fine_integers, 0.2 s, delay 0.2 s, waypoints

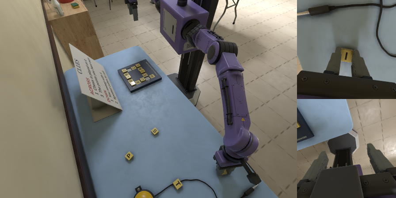R 338 -119 247, 0 0 -100, 0 -100 0, 94. L 277 865 21, 5 24 -97, 98 -21 0, 27. Base. Camera 568 882 673, -16 -58 -80, -94 34 -5
33842,-11867,24652,31415,18,8,9400,27652,86543,2129,-23089,-18722,-2799,2675,0,0,0

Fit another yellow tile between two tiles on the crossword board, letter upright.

33838,-11879,24661,31416,18,9,9400,27642,86562,5418,-23243,-18543,-2852,4,-13,-1,8
